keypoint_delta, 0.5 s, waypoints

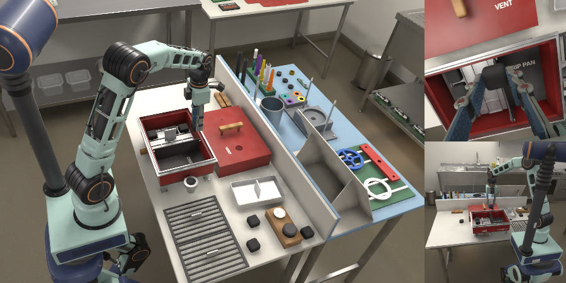R -3 927 1044, 0 100 0, 35 0 -94, 39. Base. Camera 1940, 4 70 71, 100 -6 0

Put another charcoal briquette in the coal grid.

R472580541502499491497500509 B500500500
